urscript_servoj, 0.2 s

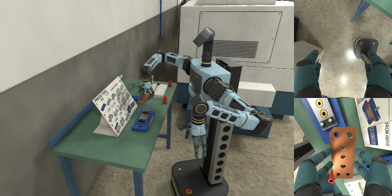R joints 99 61 -101 119 -88 86 -77, 413 -224 993, -1 -1 -100, 70 -71 0, 51, tips 19 -33 130, 19 34 131, -19 34 131, -19 -33 131. L joints 120 109 -98 119 -89 113 -79, 299 480 1081, 0 0 -100, 0 -100 0, 112, tips 19 66 131, 19 -66 131, -19 -66 131, -19 66 131. Torso joints 731. Base. Camera 635 1180 1738, -14 -87 -47, -98 17 -3
servoj([1.7278, 1.0672, -1.7609, 2.0799, -1.5287, 1.4983, -1.3462]) # right
rq_move(138) # right
set_thumb([0.019, -0.033, 0.130]) # right
set_index([0.019, 0.034, 0.131]) # right
set_middle([-0.019, 0.034, 0.131]) # right
set_ring([-0.019, -0.033, 0.131]) # right
servoj([2.0867, 1.9090, -1.7019, 2.0781, -1.5455, 1.9643, -1.3860]) # left
rq_move(0) # left
set_thumb([0.019, 0.066, 0.131]) # left
set_index([0.019, -0.066, 0.131]) # left
set_middle([-0.019, -0.066, 0.131]) # left
set_ring([-0.019, 0.066, 0.131]) # left
set_torso([0.731])
set_base([0.000, 0.000, 0.0000])

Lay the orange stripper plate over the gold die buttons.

servoj([1.7065, 0.8060, -1.7478, 1.9513, -1.5153, 1.4657, -1.3905]) # right
rq_move(173) # right
set_thumb([0.019, -0.011, 0.124]) # right
set_index([0.019, -0.002, 0.119]) # right
set_middle([-0.019, -0.001, 0.119]) # right
set_ring([-0.019, 0.001, 0.120]) # right
servoj([2.0889, 1.9091, -1.6982, 2.0765, -1.5419, 1.9691, -1.3869]) # left
set_torso([0.730])
